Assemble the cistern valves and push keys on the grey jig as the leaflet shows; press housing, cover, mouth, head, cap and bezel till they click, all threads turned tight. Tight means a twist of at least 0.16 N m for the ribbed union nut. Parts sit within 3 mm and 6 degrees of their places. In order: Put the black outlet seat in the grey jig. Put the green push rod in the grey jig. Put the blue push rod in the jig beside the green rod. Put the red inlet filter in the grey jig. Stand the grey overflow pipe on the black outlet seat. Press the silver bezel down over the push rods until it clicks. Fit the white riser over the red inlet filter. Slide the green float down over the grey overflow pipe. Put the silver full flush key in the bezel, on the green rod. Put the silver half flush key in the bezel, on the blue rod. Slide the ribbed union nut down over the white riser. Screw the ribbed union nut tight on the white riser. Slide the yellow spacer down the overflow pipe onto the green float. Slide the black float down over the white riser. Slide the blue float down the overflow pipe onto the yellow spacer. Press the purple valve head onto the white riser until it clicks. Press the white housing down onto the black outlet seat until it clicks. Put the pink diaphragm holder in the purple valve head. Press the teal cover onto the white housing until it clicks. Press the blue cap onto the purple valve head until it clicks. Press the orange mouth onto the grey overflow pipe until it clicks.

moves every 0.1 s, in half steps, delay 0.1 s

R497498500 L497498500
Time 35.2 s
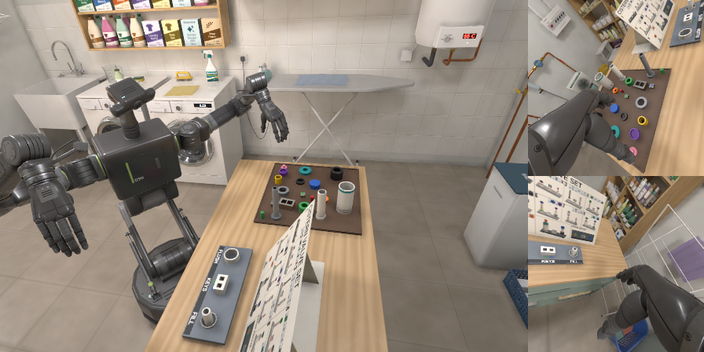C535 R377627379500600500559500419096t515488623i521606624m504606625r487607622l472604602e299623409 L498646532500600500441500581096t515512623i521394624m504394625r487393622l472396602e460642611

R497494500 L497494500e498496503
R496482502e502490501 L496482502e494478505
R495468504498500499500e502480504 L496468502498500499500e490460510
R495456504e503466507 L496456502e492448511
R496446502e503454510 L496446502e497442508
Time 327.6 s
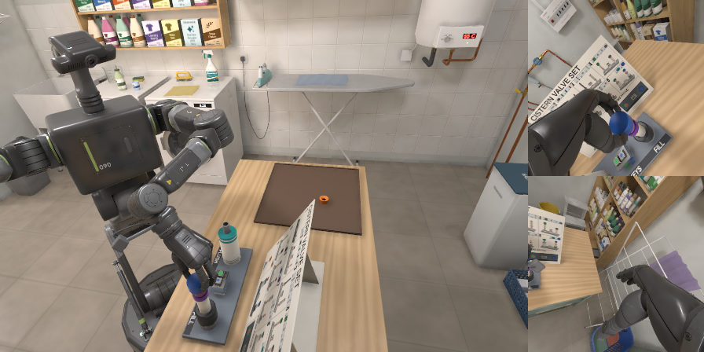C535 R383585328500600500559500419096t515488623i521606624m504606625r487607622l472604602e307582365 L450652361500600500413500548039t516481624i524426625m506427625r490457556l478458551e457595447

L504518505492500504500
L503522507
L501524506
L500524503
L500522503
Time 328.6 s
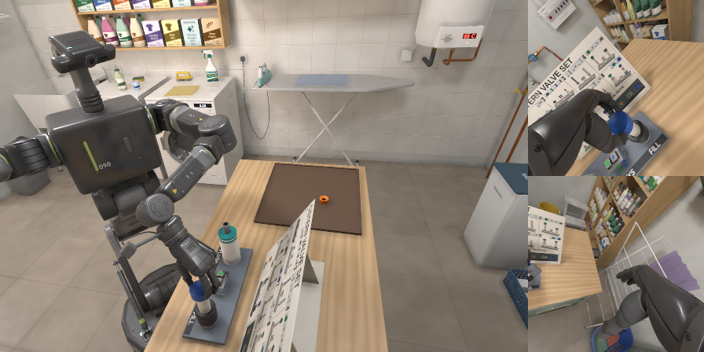C535 R383585329500600500559500419096t515488623i521606624m504606625r487607622l472604602e307582365 L450661361498600495413501548039t515481624i524427625m506428625r490457556l478458551e459601448

L502530504
hold
hold
L499524504t503466490i498516496m500515495
L499518504t501486498i499506499m500506499e497498498
L499514504t500501500i500499500m500500501e497496498
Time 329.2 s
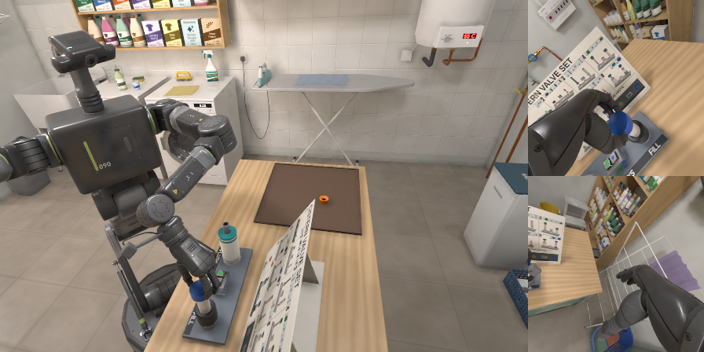C535 R383585329500600500559500419096t515488623i521606624m504606625r487607622l472604602e307582365 L450661361498600495413501548039t515482624i524427625m506428624r490457556l478458551e459601448

L499510504t500501500i500499500m500499500e498502499
L499502504t500501500i500498500m500498500e500504500
L501486506t500501500i500498500m500498500e502492501
L505470511t500505500i500495500m500495500r500500501l500500501
L511458523t500507499i500491500m500491500r500501502l500502504
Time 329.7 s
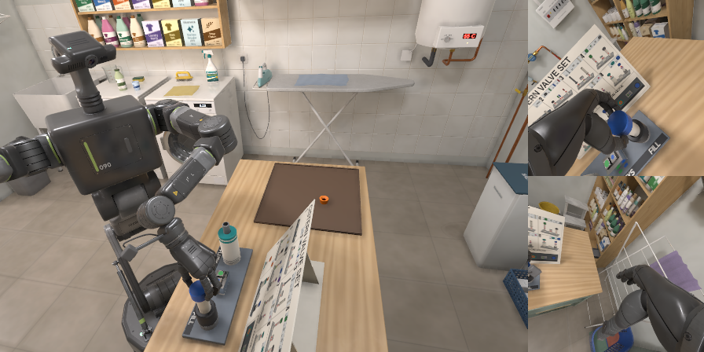C535 R383586328500600500559500419096t515488623i521606624m504606625r487607622l472604602e307583365 L450661361498600497413500548046t515485624i524424625m506426625r490457556l478458551e460599449

L531464549t500504500i500493500m500493500r500502506l500501503
L555482578i500497500r500501504l501502505
L568494595t500499501l501500503e567488585
L570498602r500500502l500500503e564492592
L569500603t500499500l500500502e558494598
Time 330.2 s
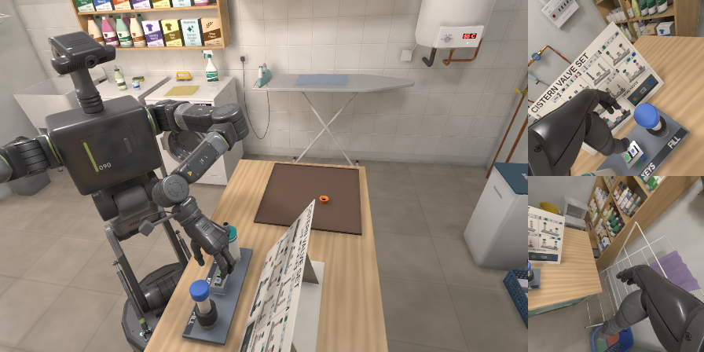C535 R383585329500600500559500419096t515488623i521606624m504606625r487607622l472604602e307582365 L461655377498600496413500549058t515490624i524417625m506418625r490459561l478460556e473595466

L566500601503500500500m500499501r500500502e550496599
L564500600r500500502l501500501
L567500599r500500502l501500501
L568502600
L566504601r500501501e521508608
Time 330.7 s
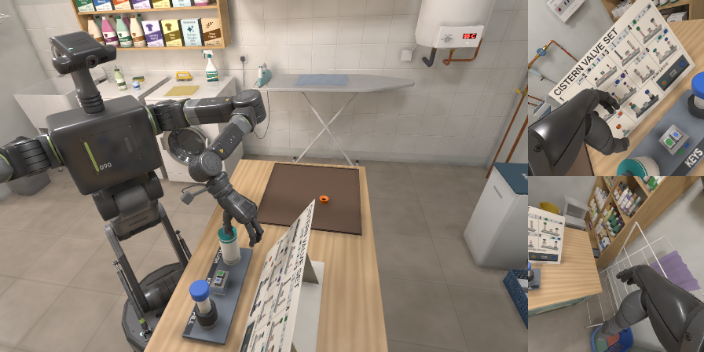C535 R383585329500600500559500419096t515488623i521606624m504606625r487607622l472604602e307583365 L478656402499600497413500549057t515489624i524417625m506417626r490459565l479460559e484596493

L566506601r500501501l500501501e513506610
L564506600503500500500
L565510598
L568516595
L571524590
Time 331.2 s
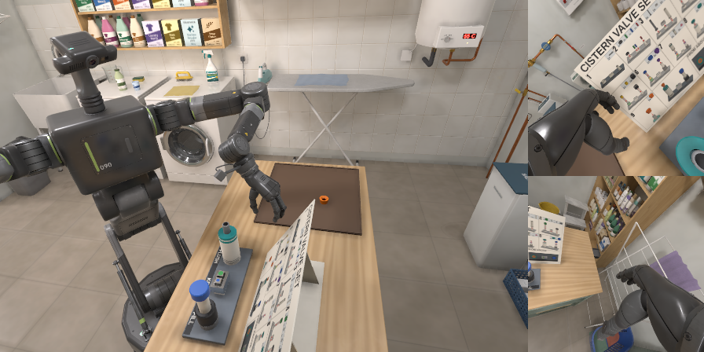C535 R383585329500600500559500419096t515488623i521606624m504606625r487607622l472604602e307583365 L495658427499600498413500549057t515489624i524417625m506417626r490460566l478461560e485600521

L575528588501500498500
L576528583
L577530585501500498500e476516569
L577530585e478512563
L578530583
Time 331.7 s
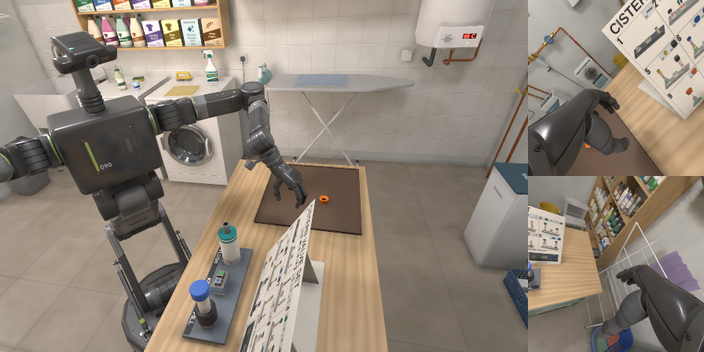C535 R384585329500600500559500419096t515488623i521606624m504606625r487607622l472604602e307582365 L514666449499600499413500549057t515489624i524417625m506417626r490460566l478461560e480605541

L578532583
L577530582501500498500
L577530582
L576534579
L573536577
